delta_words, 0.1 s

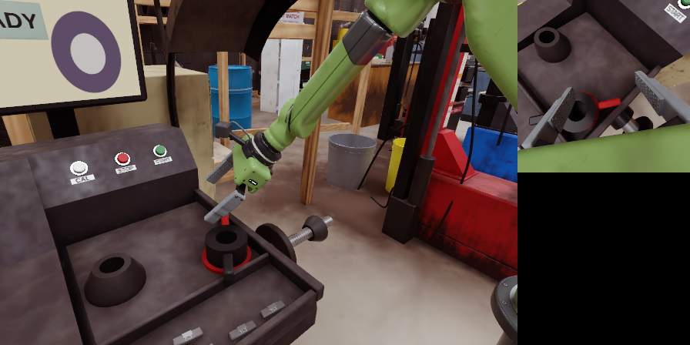R -88 292 513, -67 73 12, -11 -26 96, 104. Camera 1243, 1 42 91, 100 -2 0

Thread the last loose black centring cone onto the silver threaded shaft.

R left 40 near 35 tipnear 7 ccw 2 tipleft 8
